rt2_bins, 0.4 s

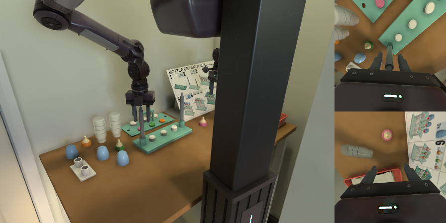R 400 -373 154, 1 1 -100, 100 3 1, 78. L 355 80 147, 0 0 -100, -61 -80 0, 44. Base. Camera -421 395 556, 79 -45 -41, -50 -87 -1

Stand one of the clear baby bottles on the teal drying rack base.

0 114 131 119 131 104 93 66 128 128 150 128 128 128 146 128 128 128
